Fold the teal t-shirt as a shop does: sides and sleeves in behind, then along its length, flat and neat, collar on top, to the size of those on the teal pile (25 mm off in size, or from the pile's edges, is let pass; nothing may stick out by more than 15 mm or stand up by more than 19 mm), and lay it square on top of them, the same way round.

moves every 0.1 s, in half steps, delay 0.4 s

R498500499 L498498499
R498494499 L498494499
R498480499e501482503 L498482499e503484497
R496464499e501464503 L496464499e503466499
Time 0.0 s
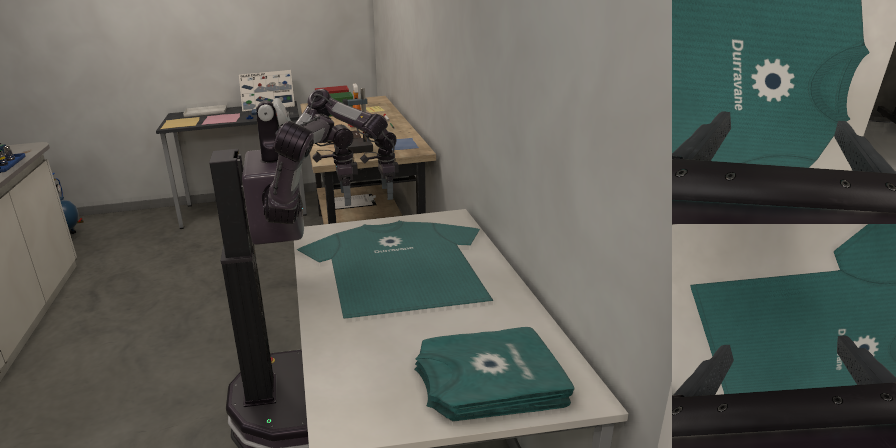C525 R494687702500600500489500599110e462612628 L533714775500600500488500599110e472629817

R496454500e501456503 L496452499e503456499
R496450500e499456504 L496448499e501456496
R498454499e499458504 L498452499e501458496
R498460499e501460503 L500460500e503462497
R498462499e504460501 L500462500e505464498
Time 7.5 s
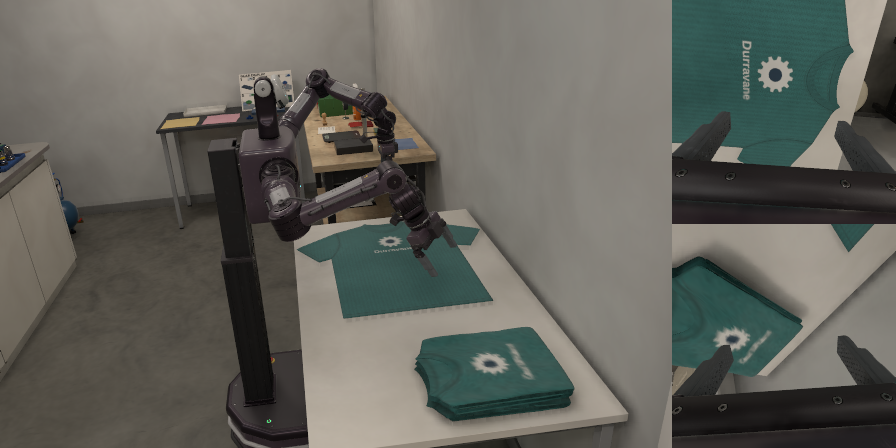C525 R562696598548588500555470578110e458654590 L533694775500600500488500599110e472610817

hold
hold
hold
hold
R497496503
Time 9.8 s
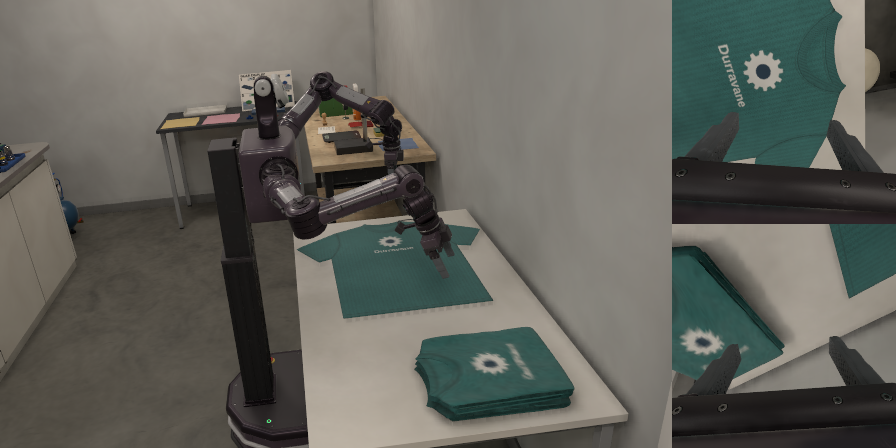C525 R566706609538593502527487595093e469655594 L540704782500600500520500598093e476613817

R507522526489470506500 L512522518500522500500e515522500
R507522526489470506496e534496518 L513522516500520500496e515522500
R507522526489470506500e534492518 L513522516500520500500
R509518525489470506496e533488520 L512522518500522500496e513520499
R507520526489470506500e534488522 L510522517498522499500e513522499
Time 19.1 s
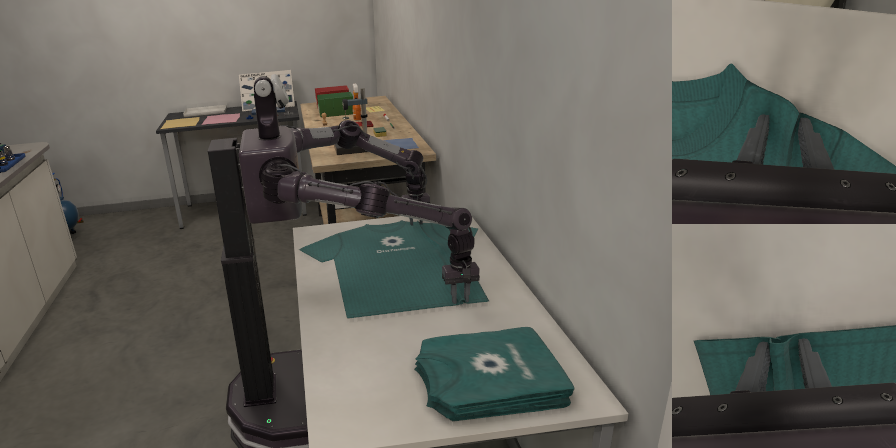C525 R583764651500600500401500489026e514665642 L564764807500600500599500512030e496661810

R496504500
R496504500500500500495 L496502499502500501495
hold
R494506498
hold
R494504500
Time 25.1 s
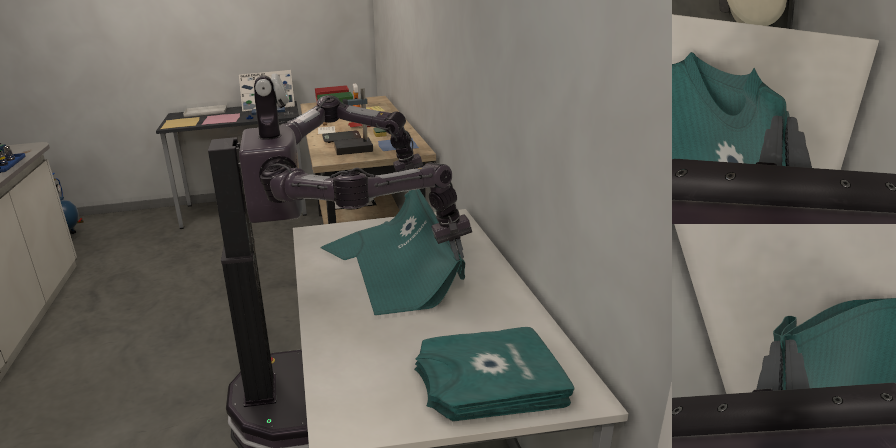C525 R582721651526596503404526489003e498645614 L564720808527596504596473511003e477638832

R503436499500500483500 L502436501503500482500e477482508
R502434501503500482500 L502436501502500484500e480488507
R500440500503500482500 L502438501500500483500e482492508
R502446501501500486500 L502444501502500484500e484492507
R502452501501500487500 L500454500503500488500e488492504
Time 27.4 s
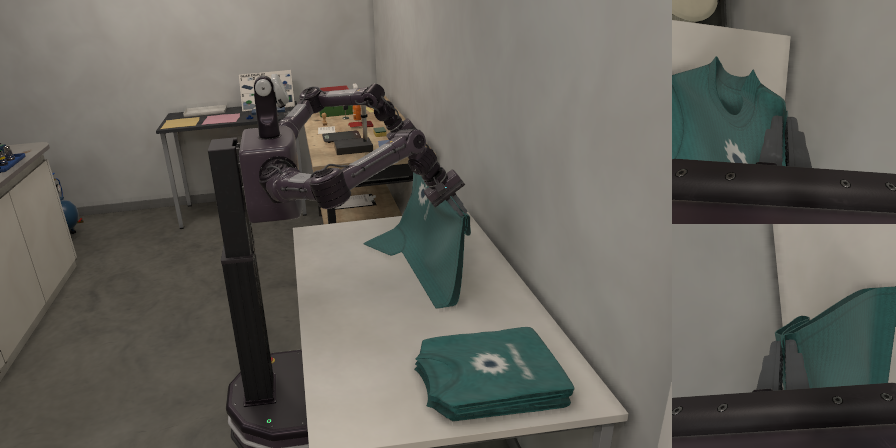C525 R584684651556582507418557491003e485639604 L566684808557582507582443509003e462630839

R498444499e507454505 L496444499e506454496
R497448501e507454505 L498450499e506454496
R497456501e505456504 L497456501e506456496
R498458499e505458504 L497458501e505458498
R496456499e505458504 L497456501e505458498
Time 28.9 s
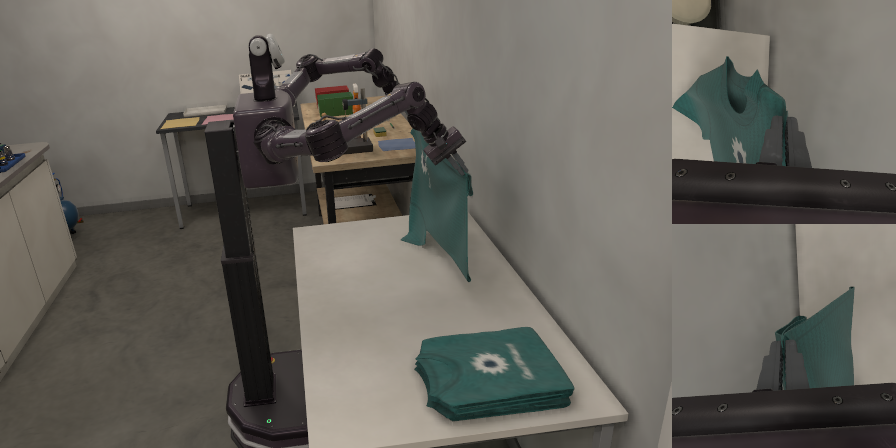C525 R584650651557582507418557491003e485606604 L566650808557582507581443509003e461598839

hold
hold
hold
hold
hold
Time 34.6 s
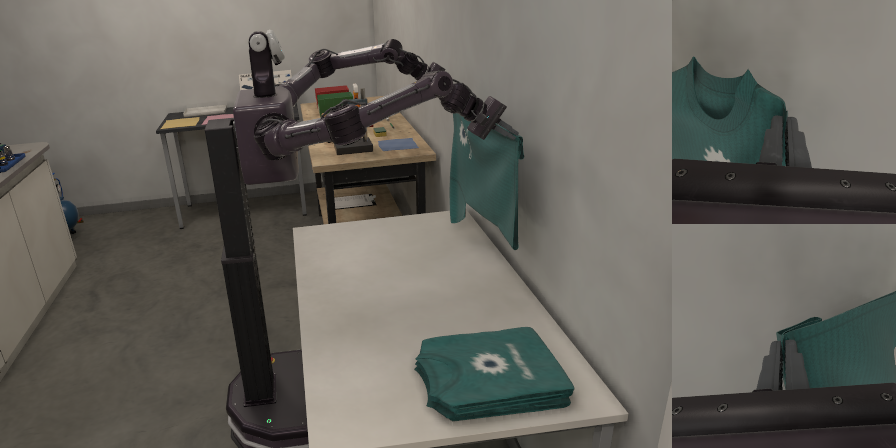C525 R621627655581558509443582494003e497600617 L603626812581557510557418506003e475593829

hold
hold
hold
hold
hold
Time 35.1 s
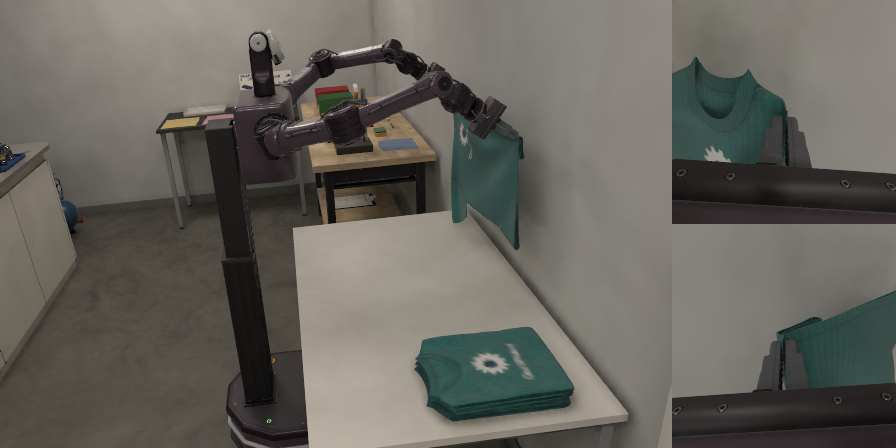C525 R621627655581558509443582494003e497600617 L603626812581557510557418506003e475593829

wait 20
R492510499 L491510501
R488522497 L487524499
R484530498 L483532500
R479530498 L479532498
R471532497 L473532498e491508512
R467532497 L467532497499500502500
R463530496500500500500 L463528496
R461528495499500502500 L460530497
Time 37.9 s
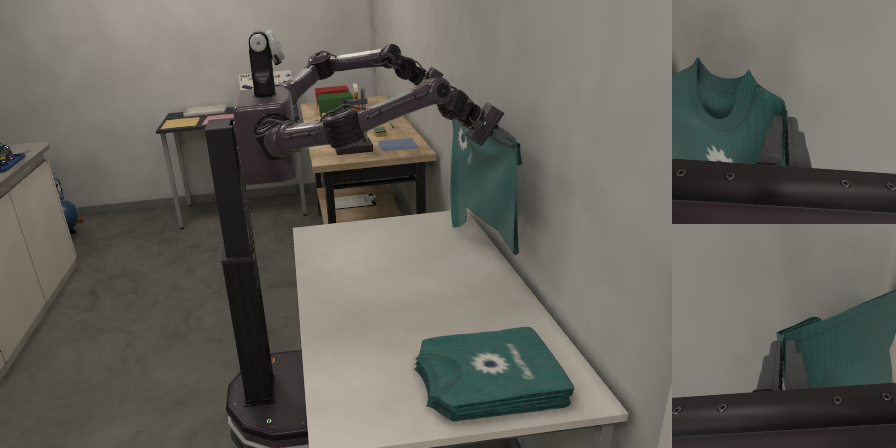C525 R619633655581558509443582494003e496602615 L601632812581557510557418506003e473595831

R461528495 L462530498
R463530496 L462530498
R463530496 L463528496
R463530496 L463530496499500502500
R463530496499500502500 L463532496
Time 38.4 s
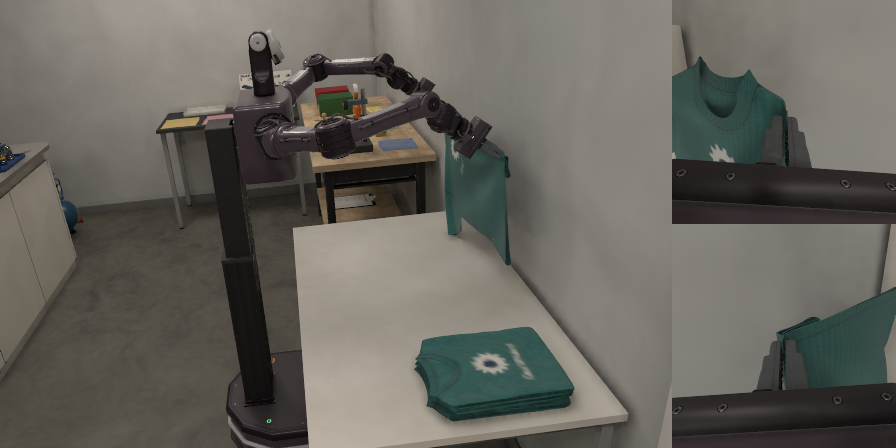C525 R610642654581558509442581493003e491606608 L592641811581558509558419506003e468598836

R463530496 L463530496
R465530497 L465532497
R465532495 L464532499499500502500
R465534495499500502500 L464532499e486508507
R465534497 L465534497e489508506
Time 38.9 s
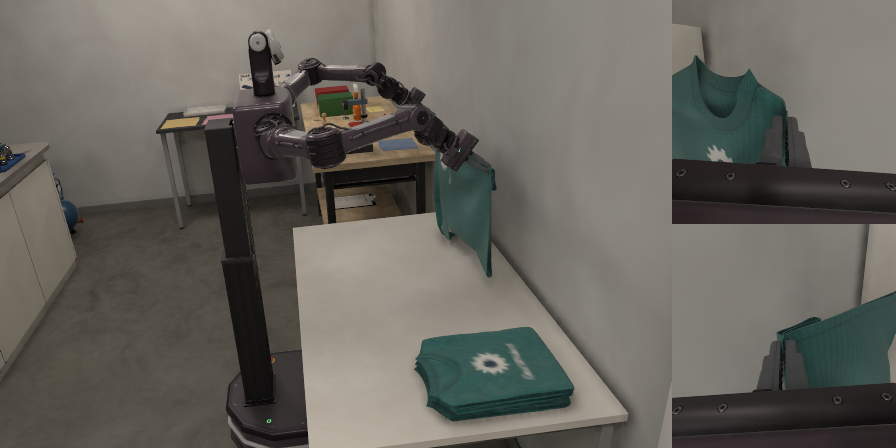C525 R601650653580559509441581493003e484610602 L583650810580559509559419506003e462602841

R465534497 L467532496500500500500e489510506
R465532495500500500500 L467532497
R467532496501500503500 L465534497499500502500
R465534497 L465534497
R465534497 L467534497
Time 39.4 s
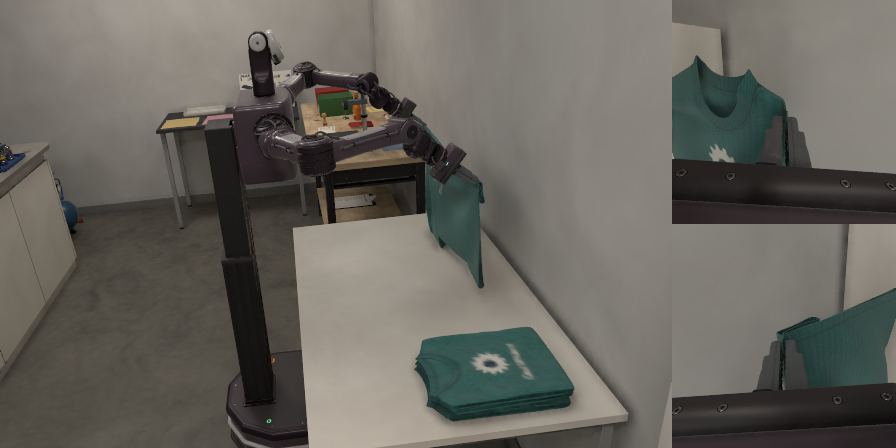C525 R592660652579560509440580493003e478614598 L574659809580560509560420506003e456605845

R465532495 L467532497502500501500
R465532495499500502500 L465532497501500503500
R465532495 L465532497
R465532497 L465532497
R465532497 L465532497
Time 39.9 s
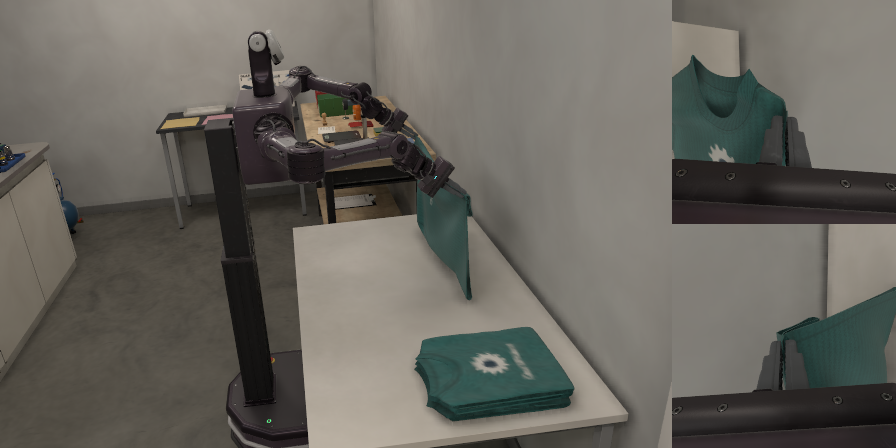C525 R583670651579561509439579493003e472617595 L565669808579561509561421507003e451610847

R465530497500500500500 L464532499499500502500
R465530497499500502500 L465532497
R465532495 L463532496
R465532495 L465532497
R464532494500500500500 L465532497500500500500
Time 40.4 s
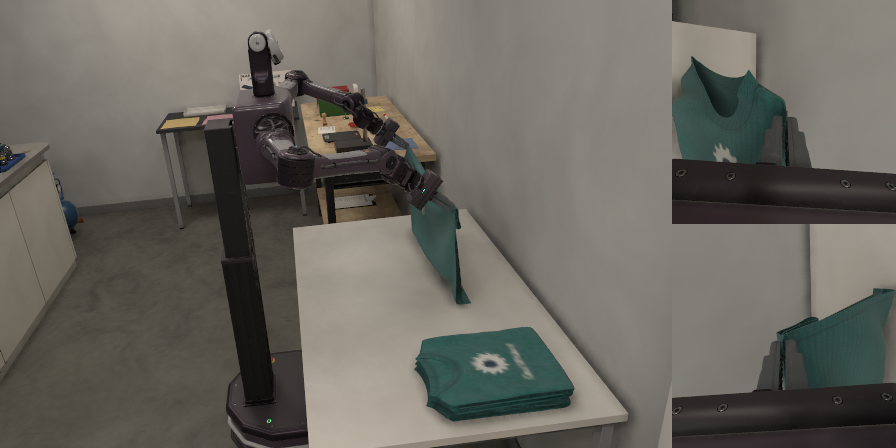C525 R574679650578562509438578493003e465620592 L556678807578562509562422506003e445614849

R463532496 L465532497499500502500
R465532497499500502500 L465530497
R467528496 L467530497
R471526497 L471526497500500500500
R475522499 L475522499
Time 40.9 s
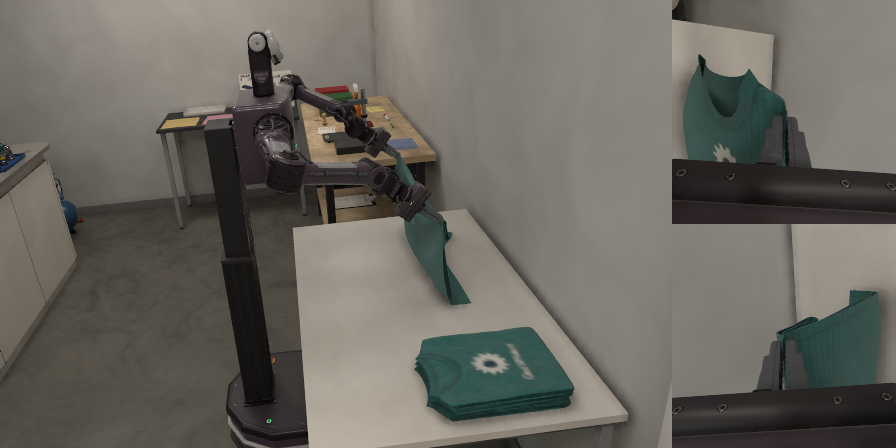C525 R565688649577563508437577493003e459621591 L547688806577563509563423507003e439618850

R478518496500500500500 L478518500
R483514495 L481514499500500500500
R490506498
R496500500500500500500 L496502500
hold
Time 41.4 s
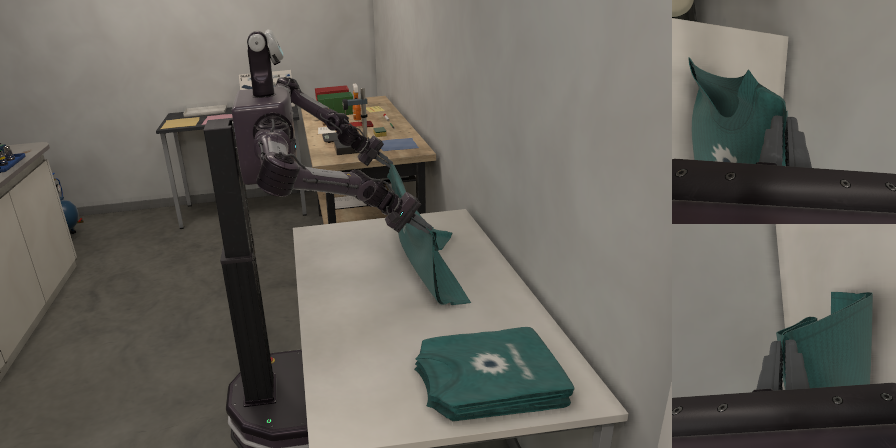C525 R557696648576564508436577492003e454622590 L539695805576564509564423507003e434621851

hold
hold
hold
hold
hold
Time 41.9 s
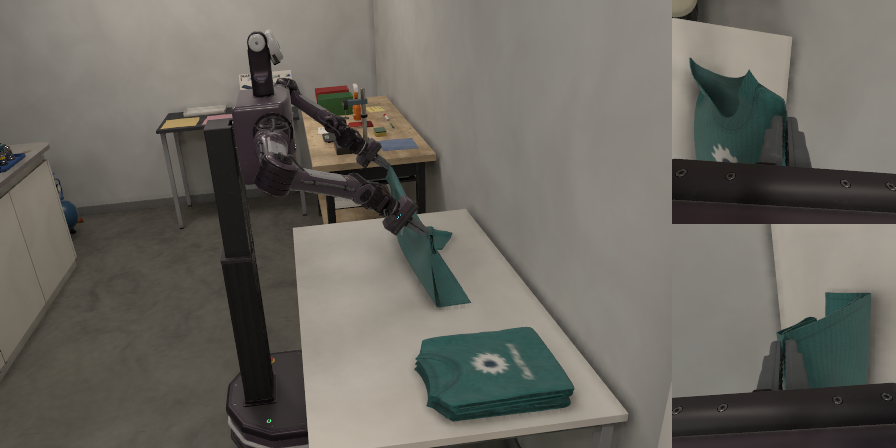C525 R556697648576564509436576492003e453622590 L538697805576564509564423507003e433621851

hold
hold
R498498499
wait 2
R488506497 L487506499
R478516496500500500500 L477516497
R469524496 L469522496500500500500
R465526497500500500500 L465524497
R463528496499500502500 L462528498499500502500
R462530493 L462530498
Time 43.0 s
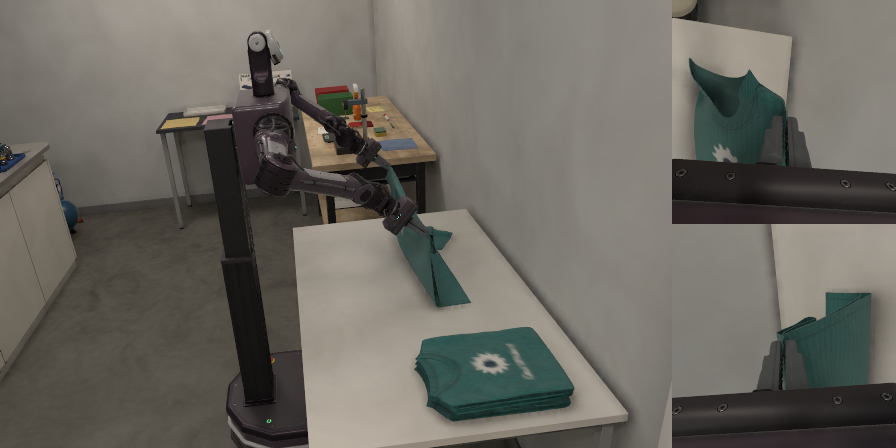C525 R555698647576564509436576492003e452622589 L537698805576564509564423507003e432621851

R464530494 L463532496
R461530495 L463530496
R461530495499500502500 L462530498502500501500
R461530495 L460532497501500503500
R463530496 L461530495
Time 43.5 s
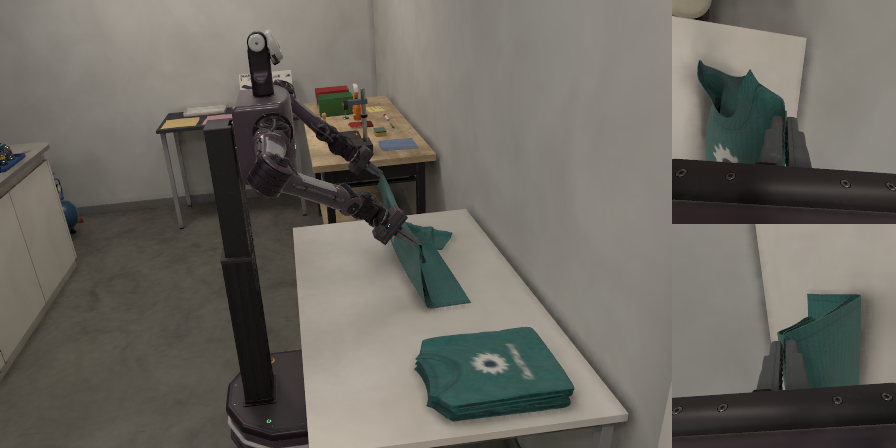C525 R546706646575565509435576492003e448622589 L528705804575565508565424507003e428623851

R463530496 L461530495e501510498
R461532495e510500502 L463532496e501512496
R461530495499500502500 L463530496500500500500e505510498
R461532495 L460530497499498502500
R465530495 L463530496
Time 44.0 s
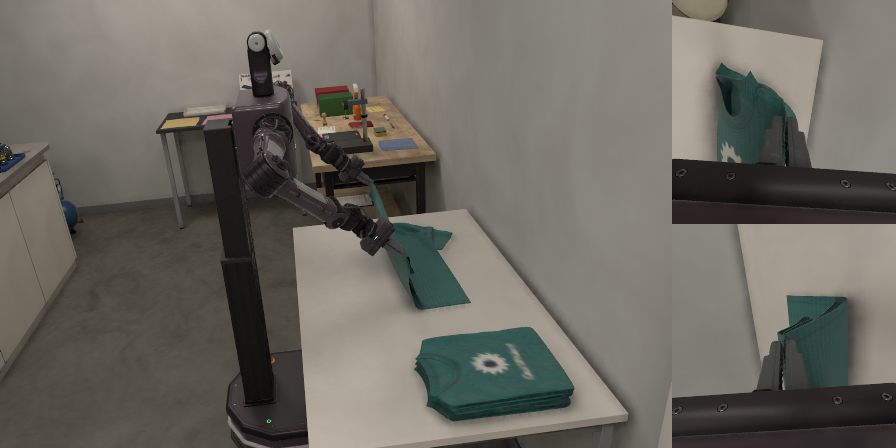C525 R537713645574566509434575492003e447622589 L519713803574566509566425507003e427624851

R463532496499500502500 L463532496e508516497
R463532496 L462532498501500503500e503520497
R461532495 L458536496e503522497
R461530495501502503500 L463532496
R461530495 L463530496500500500500
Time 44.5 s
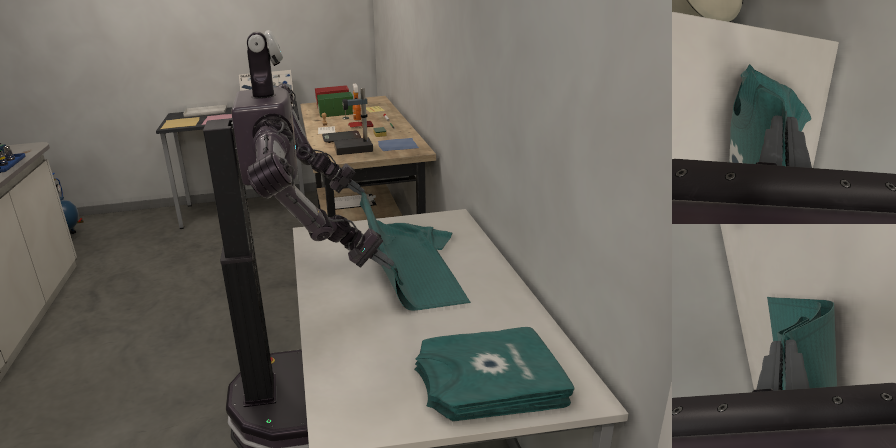C525 R526723644574567508433574492003e449622589 L508723802574567509567426508003e429628851

R463532496 L463532496499500502500
R463532496 L461532495
R463530496499500502500 L462530498
R461530495 L462532498
R464532494e503526503 L461532495499500502500
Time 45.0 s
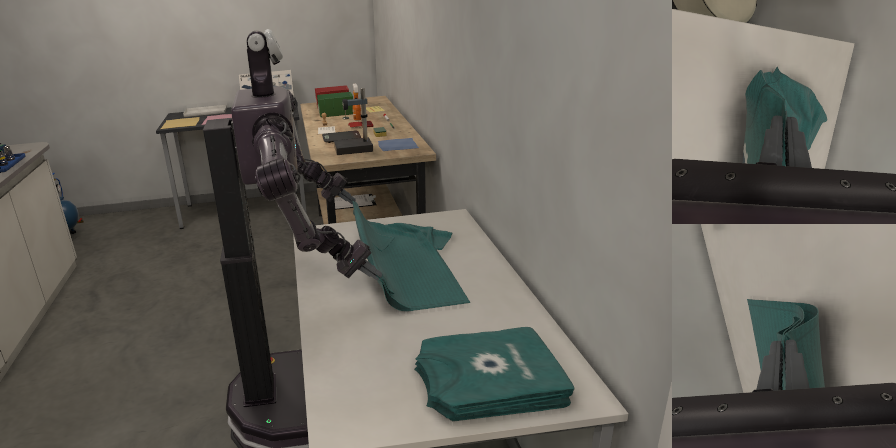C525 R516732643572569508432573492003e454626590 L498732801573568509568427507003e431634850

R463532496499500502500 L463532496
R461532495 L463532496501500503500e495528491
R465530497 L463532496e488528491
R463532496 L462532498
R463534496499500502500 L465532497
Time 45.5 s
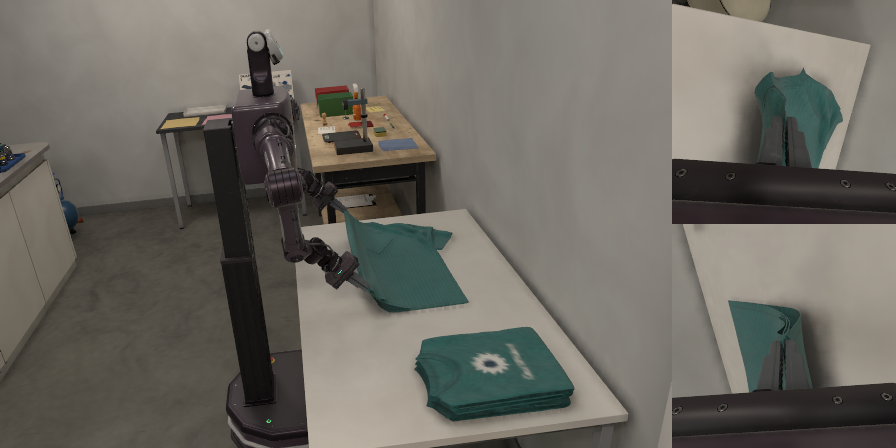C525 R507741642572569508431572492003e457632591 L488741799572569508569428508003e433640848

R465532495 L465532497499500502500
R465532495e491528507 L463532496
R465530495499500502500 L465530497
R467526496 L468526498e487524489
R473520498 L473522498e484520491
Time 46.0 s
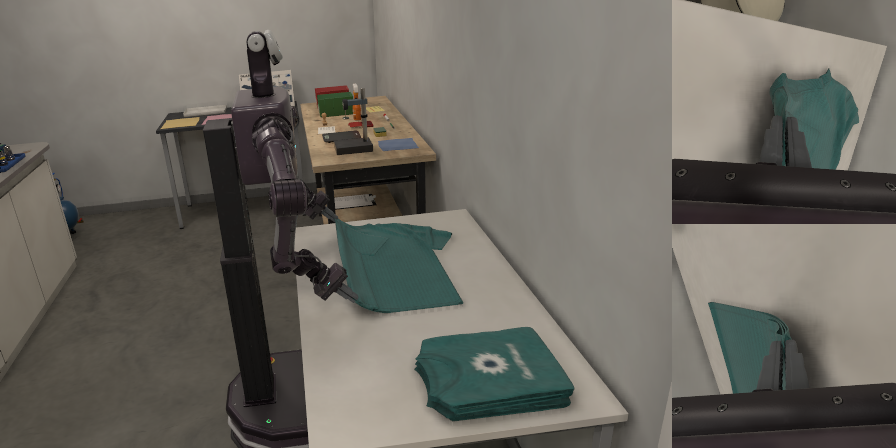C525 R497750641571570508430571492003e459641593 L479750798571570508570429507003e432648845

R477518497 L477518497
R482514497 L484512498
L489506500
hold
hold
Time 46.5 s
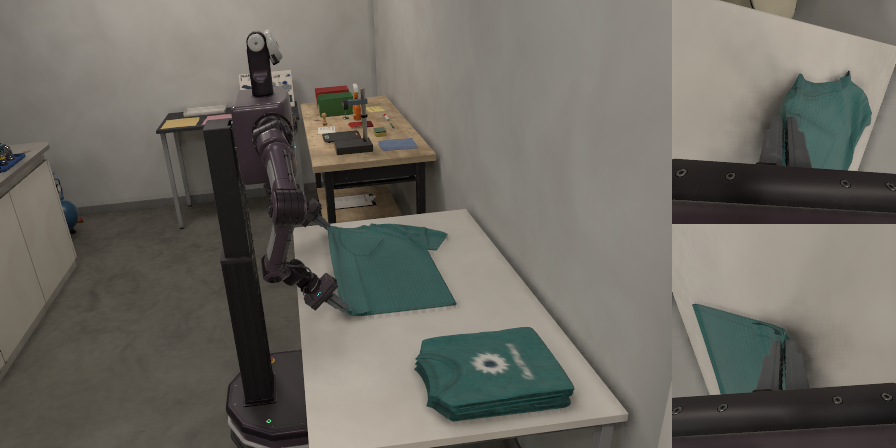C525 R488758640570571508429570492003e458648596 L470758798570571508570429508003e430655842

hold
hold
R498500499
L500500500
R498500499
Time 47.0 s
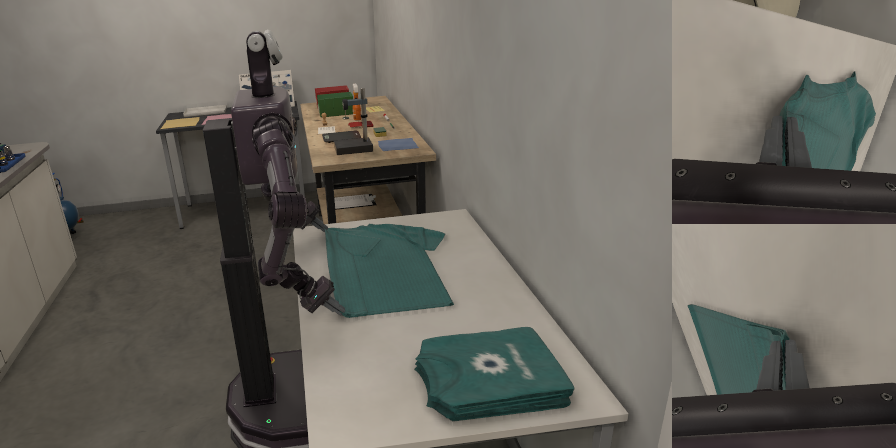C525 R486760639570571508429570492003e457650597 L468760797570571508570429508003e430657841

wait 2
R494500500 L496500500
R490500498 L489500500
R486500497 L486500499499500502500
R484500498499500502500 L482500497
R481500499 L481500499501500503500
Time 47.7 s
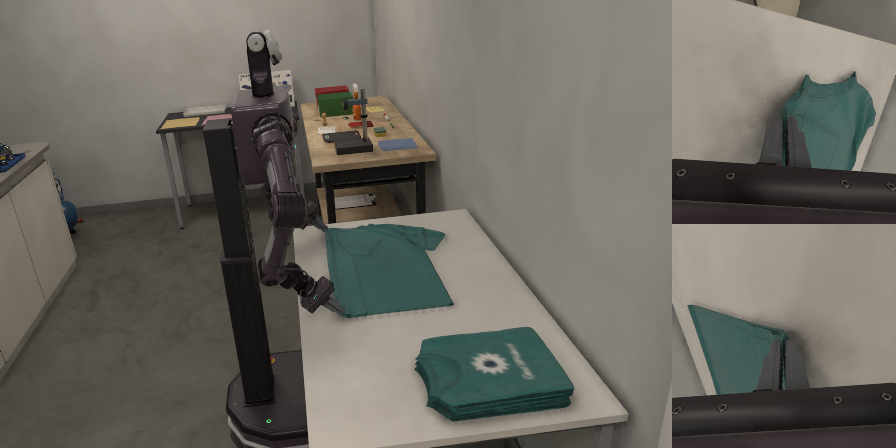C525 R486760639570571508429570492003e457650597 L468760797570571508570429508003e430657841

R481500499499500502500 L481500499
R482500497499500502500 L483500500499500502500e487498501
R482500497499500502500 L483500500e483498500
R484500498499500502500 L483500500499498502500
R487500499e489496496 L486500499
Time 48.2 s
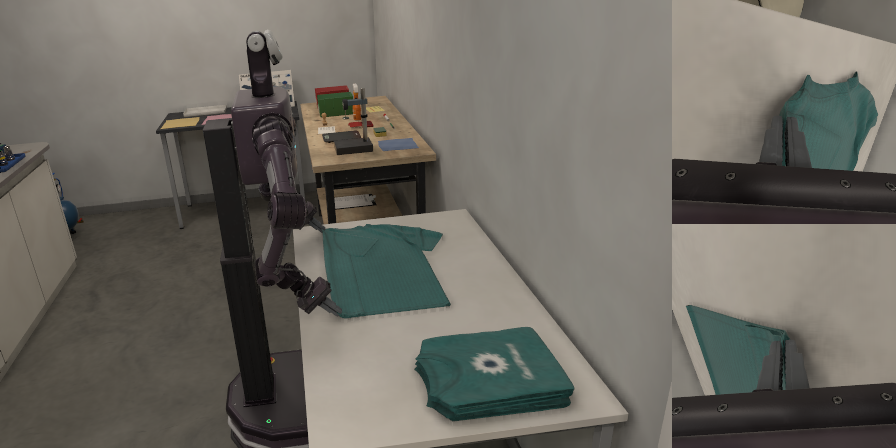C525 R483760639569572508429570492003e457650597 L465760797569572508571430508003e429657841

R489500500499500502500 L489500500501500503500
R492498499
R496498499 L496500500
hold
hold
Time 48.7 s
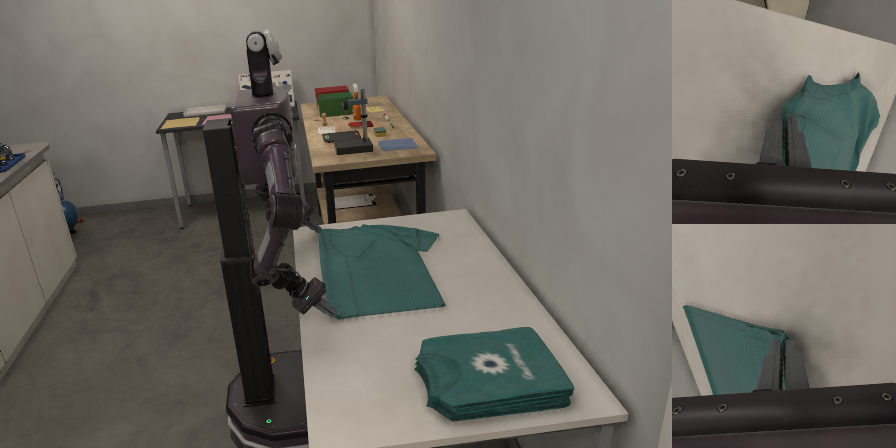C525 R479761638568573508428568491003e455651596 L461760797568573508572431508003e426657841

hold
R500500500500500500519 L497500501500500500519
hold
R498498499 L498498499
R498496499
L500498500
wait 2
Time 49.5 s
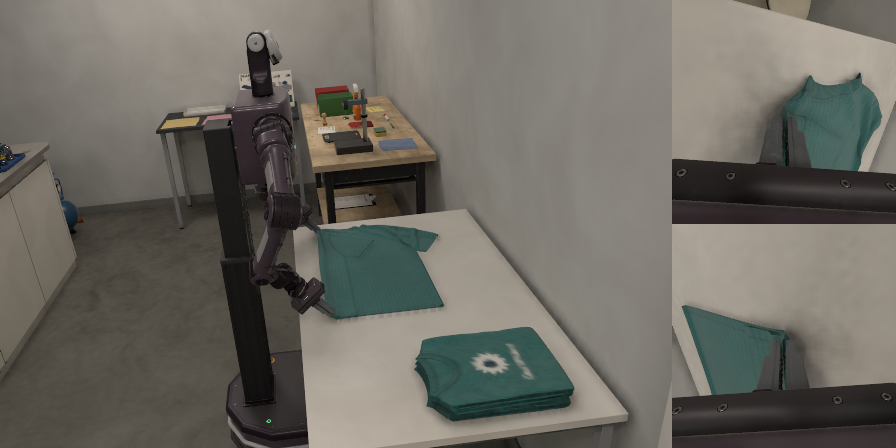C525 R478761638568573508427568491003e454650596 L460760797568573508573432508003e426657841

hold
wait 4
R491492501 L491492501
R484482498501500503500 L483482500499500502500
R480476496500500504500 L479476498499500504500
R481474499500500506503 L482474497499500504503
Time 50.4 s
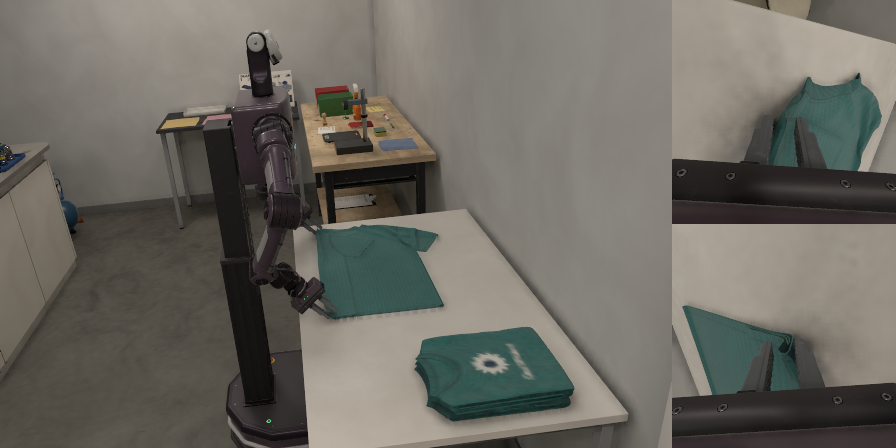C525 R478760638568573508427568491022e454650596 L460760796567573508573432508022e426657841

R483470500499500508500 L486470499500500506500
R488466497498500510505 L488466497498500510505
R494466500497500512500 L494466500499500513500
R500466500499500513500 L500466500499500514500
R506468500499500513500 L506470500499500514500
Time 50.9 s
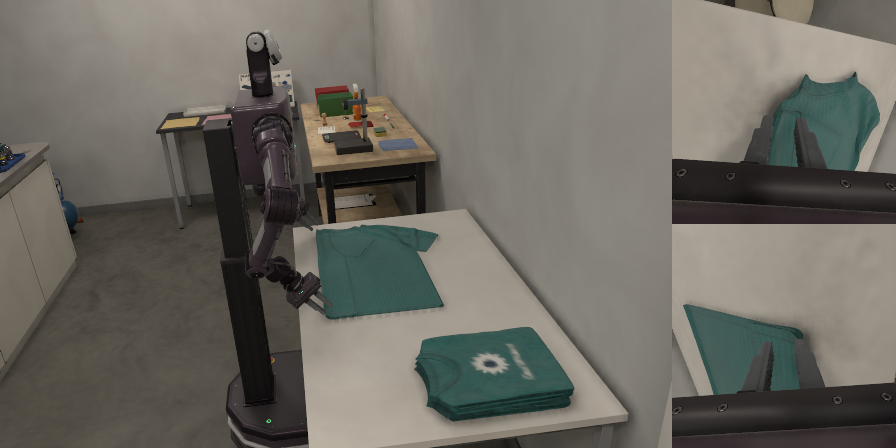C525 R474755638564576508424565491022e453645594 L456754796565575508575434508022e424653843

R512472503499500514503 L512472503499500514503
R517476505499500514500 L518476503497500514500
R525478503499500514500 L523480503497500514500
R526482504500500517500 L527482502498500516500
R526484504500500517503 L527482502498500516503
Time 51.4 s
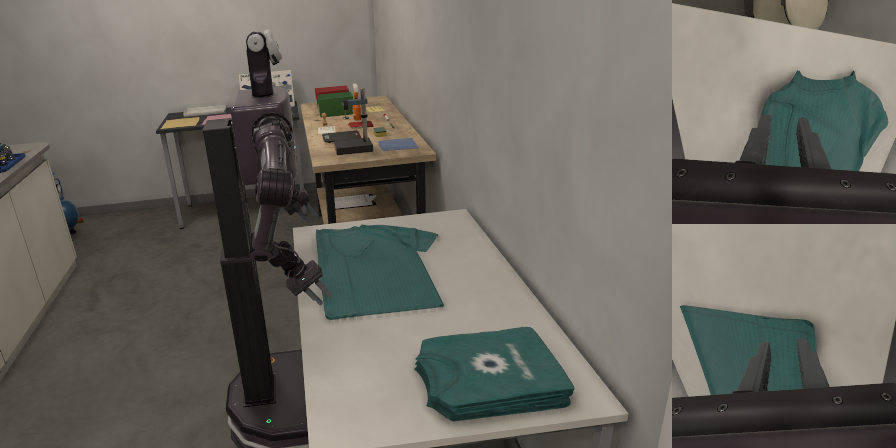C525 R474746638555583506417555490030e451631590 L456746796555583507583445509030e423641848

R523486503499500513500 L523484501497500512500
R519486501498500510500 L519486501498500510500
R514488501499500508500 L514490503498500510500
R511490500500500506500 L510490502500500506500
R504494501 L504494501
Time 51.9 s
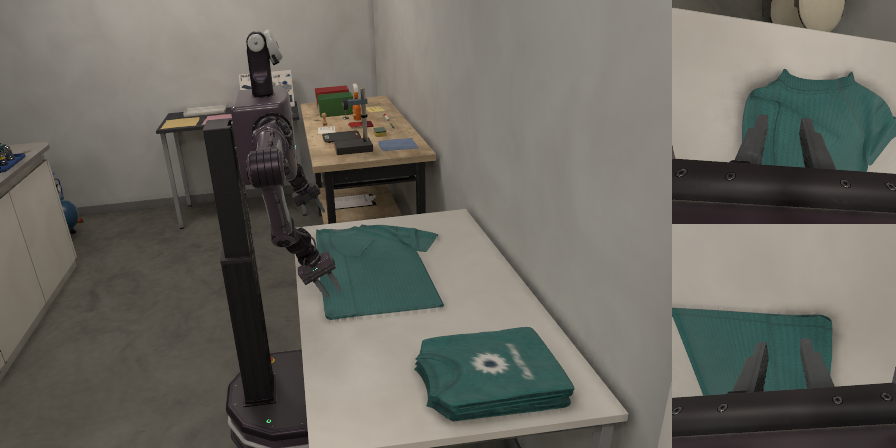C525 R480741639543590505411544490033e448617589 L462741797544590505589456510033e422627850

hold
R497500501
hold
hold
L500500500
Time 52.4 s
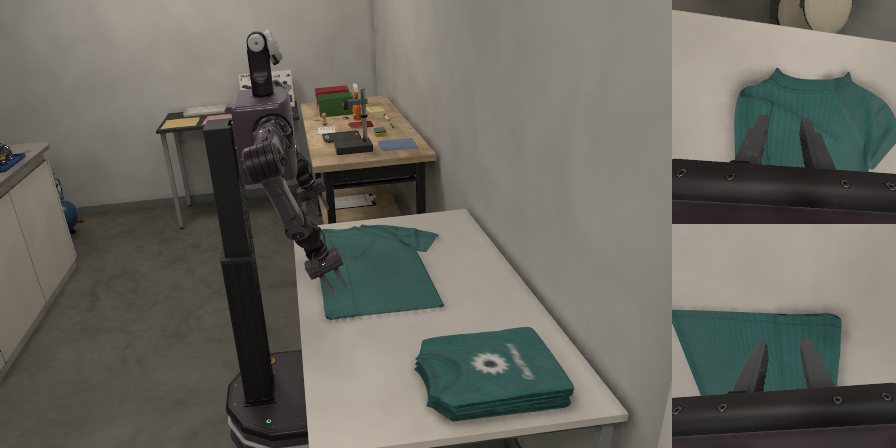C525 R484739639537593504408538489033e446613589 L466738797538593505592462511033e420622850

R508500501499500502500 L510500497499500502500
R523500503499500504500 L526502493498500506500
R539502505499500508500 L548502489499500508500
R555504507500500511500 L567502484498500510500
R564502508500500511500 L576502483498500510500
R566502507497500512500 L578504483499500513500
R564502508497500512503 L578504483499500513503
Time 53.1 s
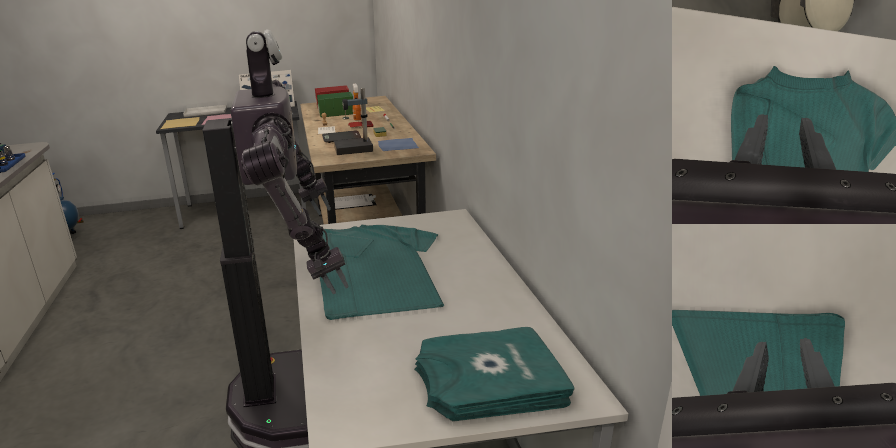C525 R486739639536593504408537489033e447614589 L468738797536593504592463511033e421623850

R564502508497500512500 L575502485499500513500e584548479
R564502508497500512500 L573502484499500513500
R564500508497500512500 L578502483499500513500
R563502510499500513500 L576502483499500513500
R563502510500500511500e559534526 L576502483499500513500
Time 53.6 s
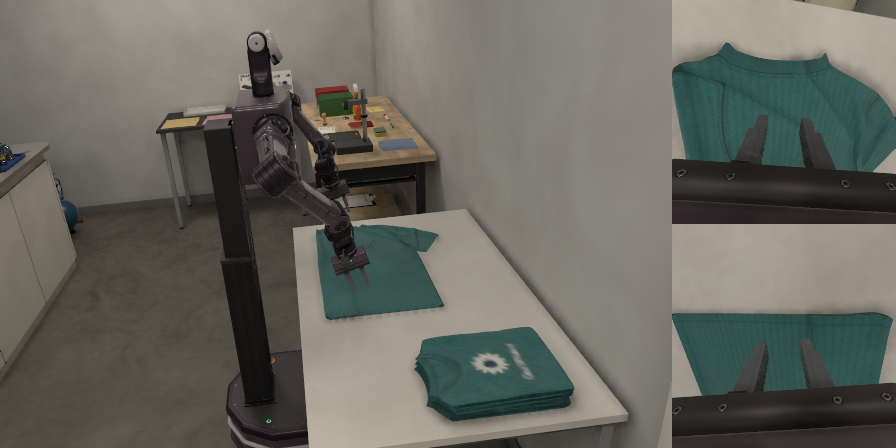C525 R502740641527596503404527489033e454623590 L488739792528596503595472511033e436636849

R564502508498500510500 L576502483499500513500
R564500508497500512500 L576502481500500511500
R563502510497500512500 L576502481498500510500
R563502510498500510500 L578500483498500510500
R559500508498500510500 L571500485498500510500
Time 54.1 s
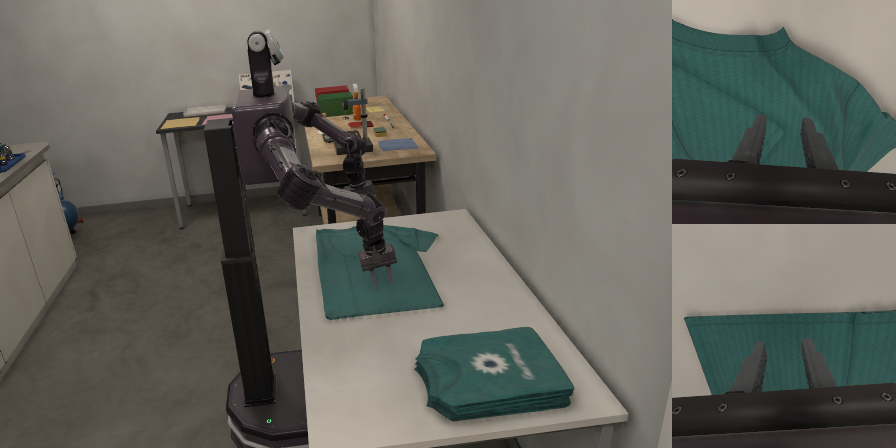C525 R522741644515599502402515489036e468634595 L512740787515599502598485511036e457646841

R551500507498500510500 L562500486499500508500
R539500505500500506500 L548500489500500506500
R528498505499500504500 L533500492500500504500
R514498503 L519498497
R504498501 L506498500
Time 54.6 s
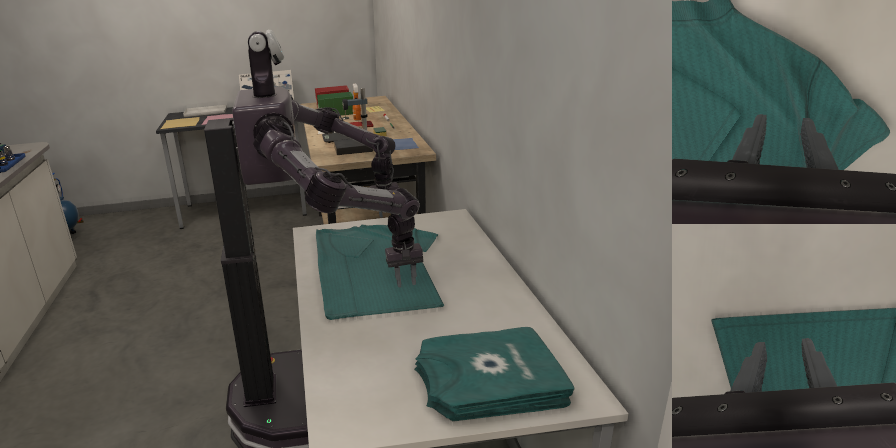C525 R540742646504600500401504489036e483642605 L534741782504600500599496512036e476650827

R499498502500500500500 L499498502500500500500
hold
hold
R498498499
R498496499
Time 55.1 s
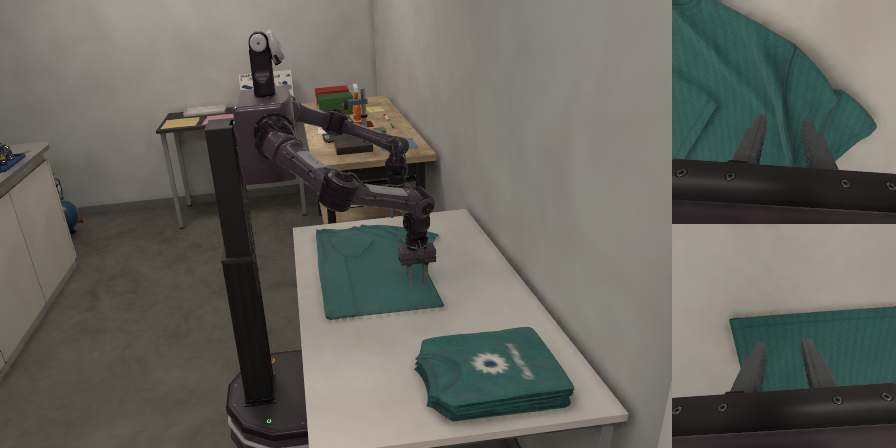C525 R548742647500600500401500489036e490644610 L542741780500600500599500512036e483650819

Re506504502 Le505500498
Re506508502 Le506504500
Re504512501 L497496501e504510500
Re504514501 Le504512500
Re504518500 Le504514500
Re503520499 Le504518501
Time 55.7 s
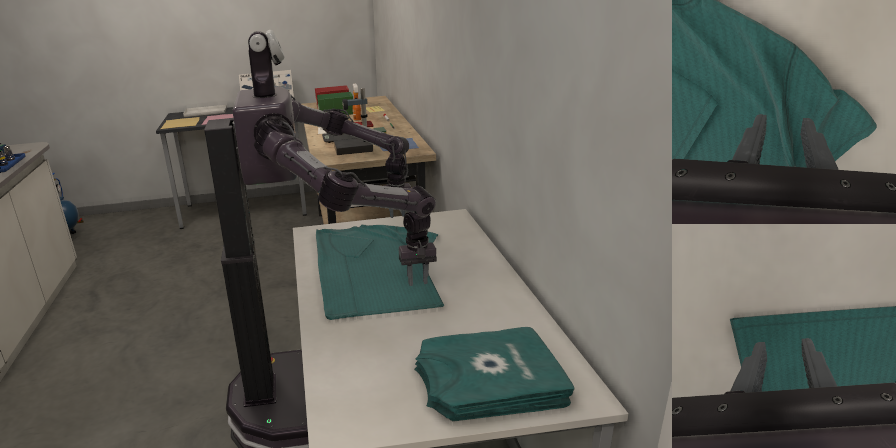C525 R548742647500600500401500489036e490644610 L542741780500600500599500512036e484650819

R497496501e503522499 Le504520501
Re503524499 Le506522502
Re503526499 Le506524502
Re504528500 Le507520503
Re504528500 Le509510504
